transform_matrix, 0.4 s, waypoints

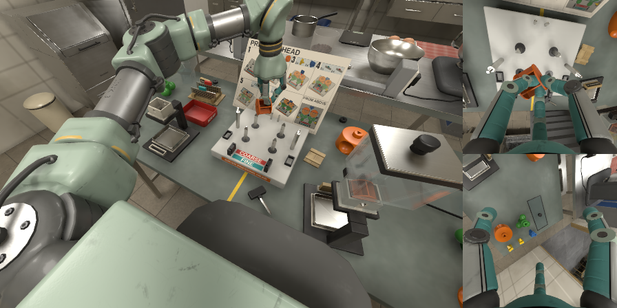R 408 -379 448, 53 -12 -84, 51 -74 43, 142, tips 0 -82 147, 71 41 147, -71 41 147. L 606 137 212, 6 -12 -99, 54 -83 13, 1, tips 0 10 147, 7 -5 147, -7 -4 147. Base. Head 27 52. Camera 102 21 566, 54 28 -79, 45 -89 -1
right matrix: 0.674 0.511 0.534 0.408 0.658 -0.744 -0.119 -0.379 0.336 0.431 -0.837 0.448; gripper: 0.142; thumb: 0.000 -0.082 0.147; index: 0.071 0.041 0.147; middle: -0.071 0.041 0.147
left matrix: 0.837 0.543 0.062 0.606 0.547 -0.829 -0.120 0.137 -0.014 0.134 -0.991 0.212; gripper: 0.001; thumb: 0.000 0.010 0.147; index: 0.007 -0.005 0.147; middle: -0.007 -0.004 0.147
base: 0.000 0.000 0.000
head: 0.463 0.907

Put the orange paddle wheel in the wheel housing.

right matrix: 0.671 0.507 0.541 0.400 0.663 -0.738 -0.130 -0.365 0.333 0.445 -0.831 0.456
left matrix: 0.837 0.543 0.070 0.599 0.547 -0.826 -0.134 0.149 -0.015 0.150 -0.989 0.215; gripper: 0.006; thumb: 0.000 -0.006 0.138; index: -0.011 0.008 0.134; middle: 0.011 0.008 0.134
base: -0.063 0.046 0.167
